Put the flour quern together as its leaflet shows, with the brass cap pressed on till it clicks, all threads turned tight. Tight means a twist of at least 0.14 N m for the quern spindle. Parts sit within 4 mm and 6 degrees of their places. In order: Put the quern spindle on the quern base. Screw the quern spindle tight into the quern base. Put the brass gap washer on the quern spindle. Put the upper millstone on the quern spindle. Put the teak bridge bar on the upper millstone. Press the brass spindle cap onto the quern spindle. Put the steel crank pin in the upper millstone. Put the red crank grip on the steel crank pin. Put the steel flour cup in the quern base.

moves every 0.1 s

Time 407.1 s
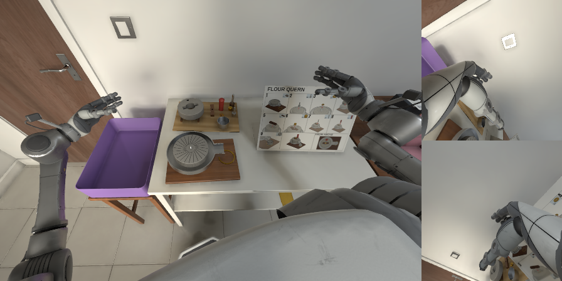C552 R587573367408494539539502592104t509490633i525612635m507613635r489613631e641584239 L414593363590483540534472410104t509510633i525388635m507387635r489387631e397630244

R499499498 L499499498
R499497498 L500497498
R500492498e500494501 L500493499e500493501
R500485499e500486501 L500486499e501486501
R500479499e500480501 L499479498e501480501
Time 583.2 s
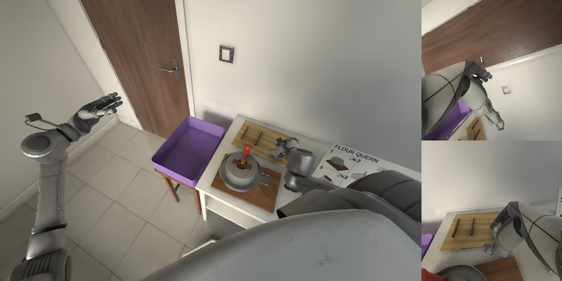C552 R577660362464583543578501562026t514521634i516580636m507547580r489543571e633604260 L414593363590483540534471410104t509510633i525388635m507387635r489387631e398630243

R545529514498502498500e505492500
R545528514498502498500e504495502
R540530513498502497500e499502505
R531534513498502497500e494510508
R519533510498502498500e490515509
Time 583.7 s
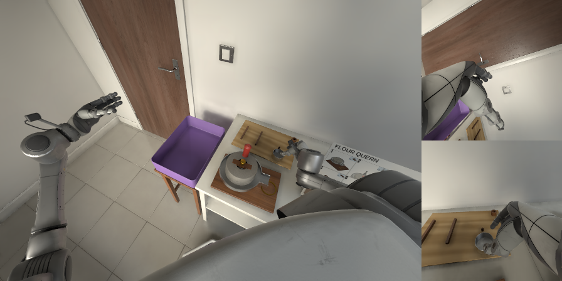C552 R597676369469586541580501560026t514521634i516580636m507547580r489543571e633602261 L414593363590483540534471410104t509510633i525388635m507387635r489387631e397630243

R508527507499502498500e488516508
R501517503
hold
hold
hold
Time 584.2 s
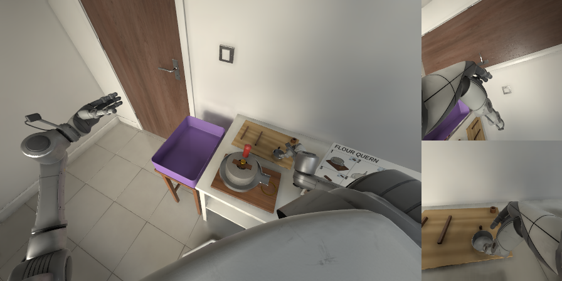C552 R598683371470587540581500559026t514521634i516580636m507547580r489543571e630607263 L414593363590483540534471410104t509510633i525388635m507387635r489387631e398630243

hold
Rt500496500i500504500
Rt499493500i500507500
Rt499490500i500510500
Rt498490500i500511500
Rt498489500i500511500
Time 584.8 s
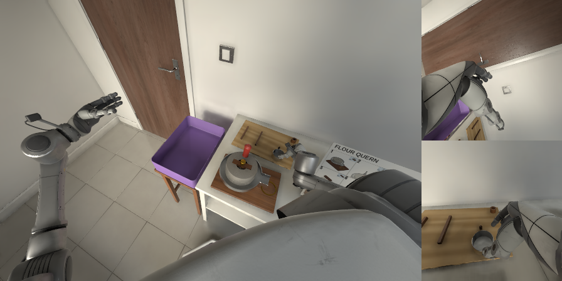C552 R598683371470587540581500559041t512512634i516591636m507547580r489543571e630607263 L414593363590483540534471410104t509510633i525388635m507387635r489387631e398630243

Rt499492500i500508500
Rt499495500
hold
R498504500
R496512503
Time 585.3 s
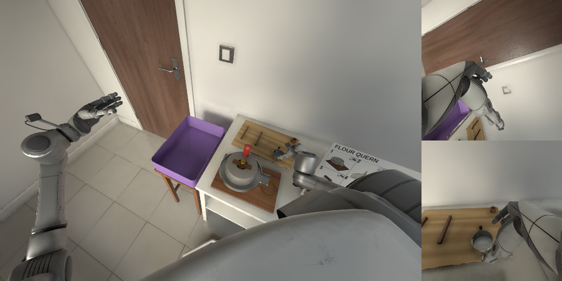C552 R598684371470587540581500559053t511503634i516598636m507547580r489543571e630608263 L414593363590483540534471410104t509510633i525388635m507387635r489387631e397630243

R495516504
R496516504
R497513503
R497510502
R497508502
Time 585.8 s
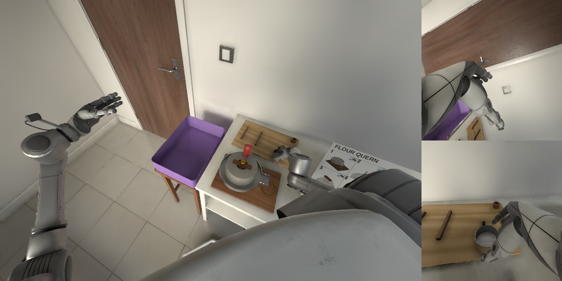C552 R596692373470587540581500559053t511503634i516598636m507547580r489543571e625614264 L414593363590483540534471410104t509510633i525388635m507387635r489387631e398630243

R497508502
R498506501e498502506
Re500500505
hold
hold
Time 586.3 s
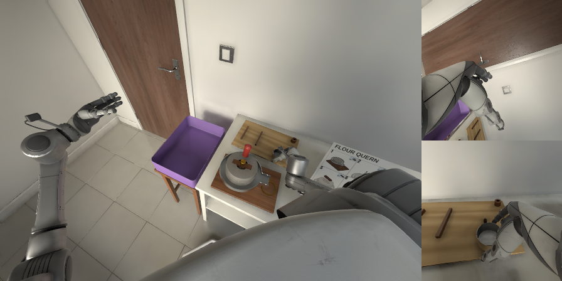C552 R595695374470587540581500559053t511503634i516598636m507547580r489543571e623615266 L414593363590483540534471410104t509510633i525388635m507387635r489387631e397630243

Rt500499500i500501500
Rt501503500i500498500
Rt501504500i500497500
Ri500497500
Rt501504500i500497500
Rt501504500i500497500
Rt501504500i500497500
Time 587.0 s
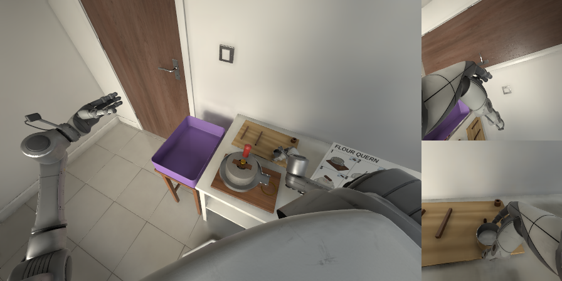C552 R595694374470587540581500559045t512510634i516594636m507547580r489543571e623615266 L414593363590483540534471410104t509510633i525388635m507387635r489387631e397630243

Rt501504500i500496500
Ri500496500
Rt501503500i500496500
Rt501503500i500496500
Ri500501500
Rt500503500i500496500m500500499
Rt500509499i501489499m500500497r500500497
Rt500515498i501482498m500500496
R500494499500499500500t500516498r500500497
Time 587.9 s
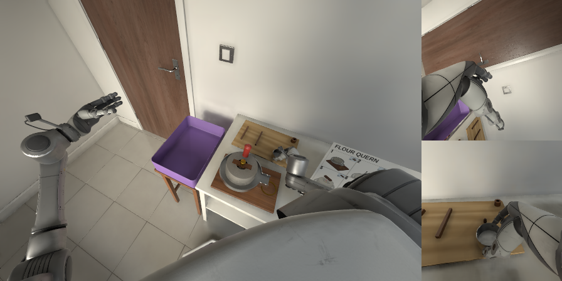C552 R596695374470587540581500559038t513514634i516588635m507547578r489543569e623615266 L414593363590483540534471410104t509510633i525388635m507387635r489387631e397630243

R500486499t501518498i501483498m500500497r500500497
R498476494500499500500t501518498m500500497r500500497
R495469485500498500500t501518498m500500497r500500497
R491468473500497500500t501517498m500500497r500501497
R487472461500496500500t501517498m500500497r500501497e516479477
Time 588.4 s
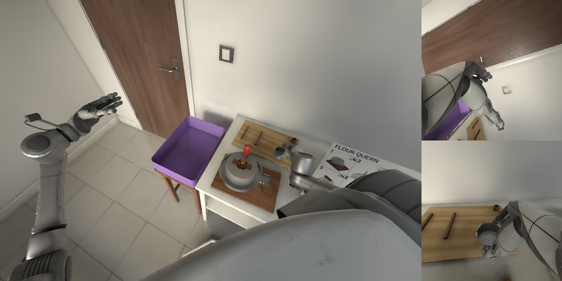C552 R594683369469587539579500561037t513514634i516588635m507547573r489544564e629608261 L414593363590483540534471410104t509510633i525388635m507387635r489387631e397630243

R484477453500496500500t501517498m500500497r500501497e514481472
R483480450500496500500t501517498m500500497r500501498e510484468
R483481449500496500500t501517498m500501497e507485466
R483481450500496500500t501517498r500502499e505485465
R482485449500496501500t501517498m500501499e502487464
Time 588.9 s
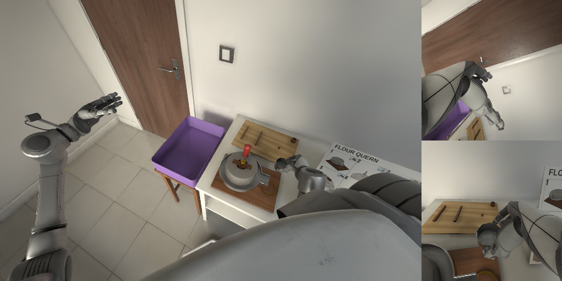C552 R585672344467587537575500567038t513514634i516588635m507548568r489546561e635599244 L414593363590483540534471410104t509510633i525388635m507387635r489387631e397630243

R482491448500496501500t500517498e499489463
R485507455500495500500t500517498e494497467
R489527468500495500500t500517498e488509475
R494540481500496501500t500518498e485517485
R498539492t500518498e485518493
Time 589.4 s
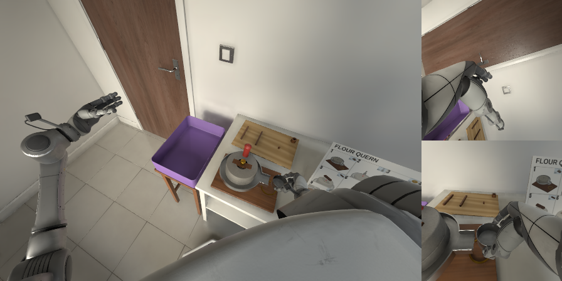C552 R579679325465587535570500572038t513514634i516588635m507548568r489547560e631600230 L414593363590483540534472410104t509510633i525388635m507387635r489387631e397630244

R498531498t500517498
R494522501t500517498
R489513503t500517498
R485504505t500517498
R487500504t500517498
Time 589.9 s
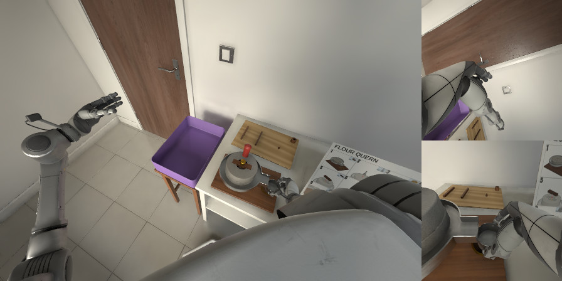C552 R575690326464587535569500572038t513514634i516588635m507548568r489547560e624609230 L414593363590483540534471410104t509510633i525388635m507387635r489387631e398630244

R494499502t500517498
Rt500517498
Rt500517498
Rt500517498
Rt500517498
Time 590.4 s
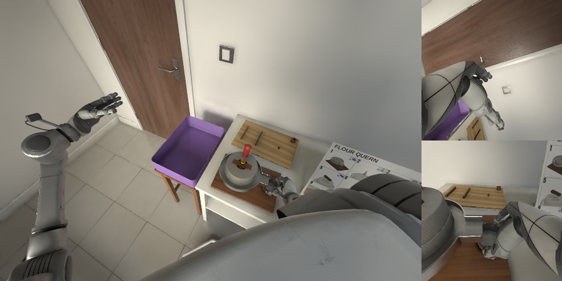C552 R573690327464587534569500572038t513514634i516588635m507548568r489547560e624610231 L414593363590483540534471410104t509510633i525388635m507387635r489387631e398630244

Rt500517498
R500501499500500501500t499517498
R500502500501500502500t499517498
R500503499t499517498e500501502
R500504499t499517498e500502503
R500504499t499517498
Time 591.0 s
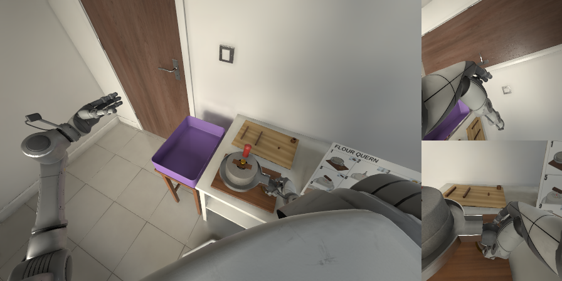C552 R573692327462586535569501572038t513514634i516588635m507548568r489547560e624610231 L414593363590483540534471410104t509510633i525388635m507387635r489387631e398630244

R500503499t499517498
Rt499517498
Rt499517498
Rt499517498
Rt499517498
Rt499517498
Rt499517498
R500500499t499517498i502482498
R500501499t499517497
Rt499517498
Rt499517498
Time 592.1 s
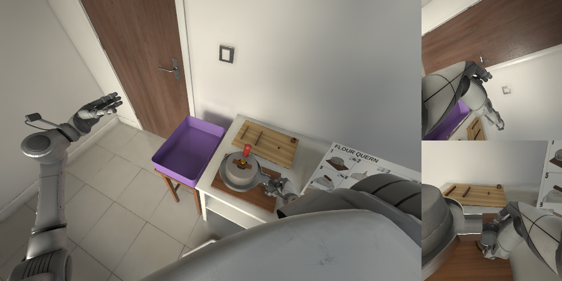C552 R573693327462586535569501572038t513514634i517587636m507548568r489547560e623611231 L414593363590483540534471410104t509510633i525388635m507387635r489387631e398630244

Rt499517498
R500499499t499517498
Rt499517498
Rt499517498
Rt499518498i501483498
Rt499518498
R500500499t499510499i501490499
Rt500501500i500499500
R500501499t500499500i500501500
hold
Rt500499500i500501500
Rt500499500
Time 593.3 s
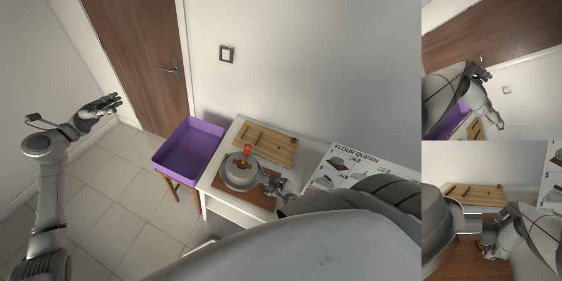C552 R573693327462586535569501572041t512512634i517590636m507548568r489547560e623611231 L414593363590483540534471410104t509510633i525388635m507387635r489387631e398630244

R501495498t499496500i500504500
R503485496t499493500i500507500m500499505r500498505
R506477493t499494500m500498508
R506474493m500498508r500499506e514481497
R505473494m500500506r500499506e515480499
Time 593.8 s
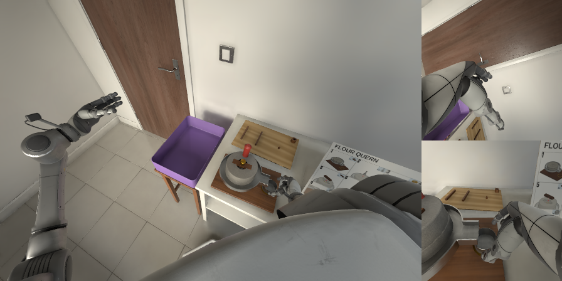C552 R575684325462586535569501572050t511505634i517597636m507546576r489545567e627605229 L414593363590483540534471410104t509510633i525388635m507387635r489387631e398630244

R504470496i499500500m500501504r500499505e514480500
R503465497e514478500
R501459498m500500502e516476503
R499460499r500500501e516477504
R499468499
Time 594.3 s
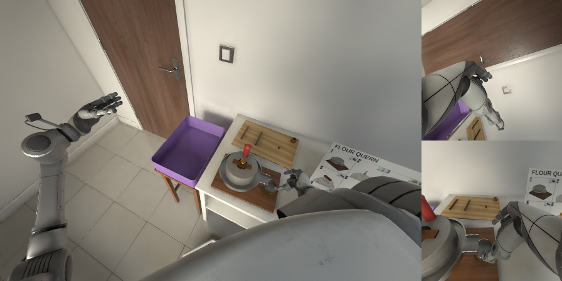C552 R576665324462586535569501572051t511505634i516597635m507547580r489544571e635593230 L414593363590483540534471410104t509510633i525388635m507387635r489387631e398630244

R499479499
R500490499
hold
R500499499
hold
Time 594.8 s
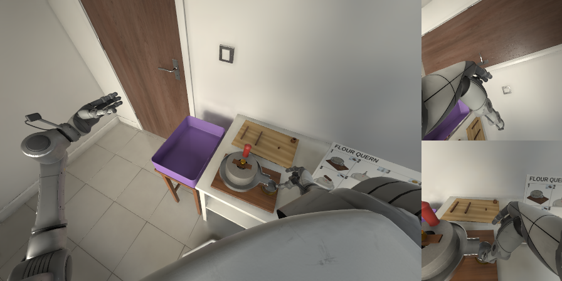C552 R576661324462586535569501572051t511505634i516597636m507547580r489544571e636590230 L414593363590483540534471410104t509510633i525388635m507387635r489387631e397630244

hold
hold
hold
hold
hold
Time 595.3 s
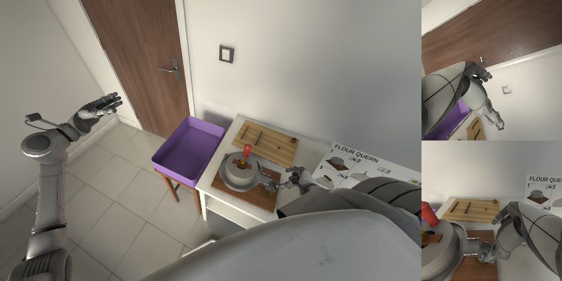C552 R576661324462586535569501572051t511505634i516597636m507547580r489544571e636590230 L414593363590483540534471410104t509510633i525388635m507387635r489387631e397630244

done
